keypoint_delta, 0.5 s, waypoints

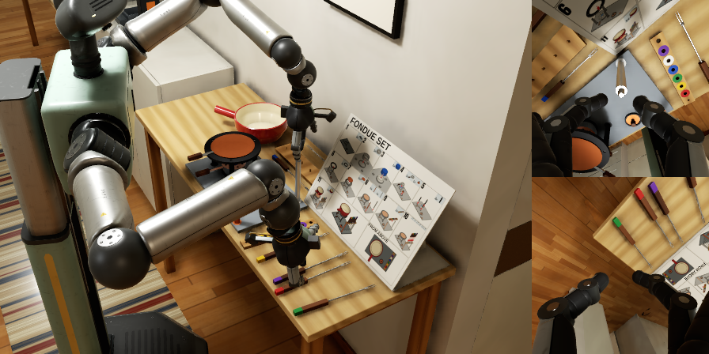R 69 931 943, 21 94 27, 15 -30 94, 26, tips 0 -23 145, 23 102 129, 0 21 147, -23 103 129. L 87 940 1426, 0 100 0, -26 0 -97, 28, tips 0 24 145, 23 -101 130, 0 -22 147, -23 -97 134. Base. Camera 1135, 0 59 81, 100 1 0

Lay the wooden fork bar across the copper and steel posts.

R500500500501499504500501496t500500500i500500501m500500500r500500500 L500500500475500406525500595t500549501i500527516m500448500r500519511 B500500500
